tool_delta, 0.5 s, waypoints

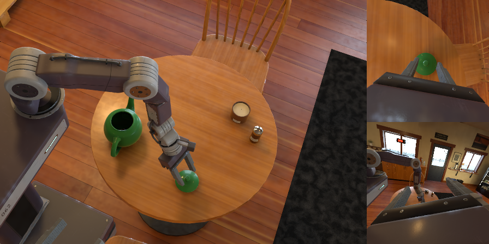R -167 960 249, 54 7 84, 79 -40 -47, 110. L 96 1443 592, 36 89 -27, -61 0 -79, 56. Camera 1508, 5 87 49, 100 -6 0

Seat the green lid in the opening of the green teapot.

R500500500500500500500 L500498505500501500500
